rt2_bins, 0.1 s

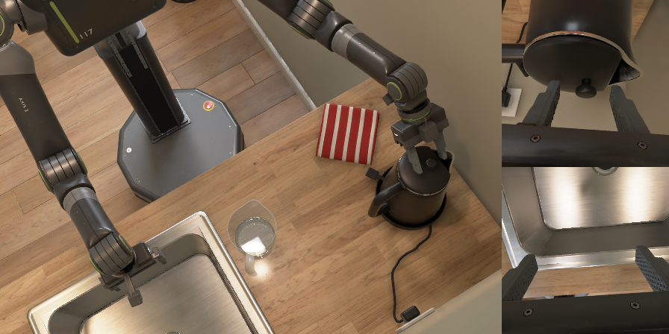R 642 -234 189, 0 0 -100, 0 -100 0, 110. L 774 460 245, 64 0 -77, 1 100 0, 55. Camera 1033 -22 1508, -34 10 -94, 50 86 -9

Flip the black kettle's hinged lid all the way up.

0 128 128 128 128 128 128 0 128 128 128 128 128 128 133
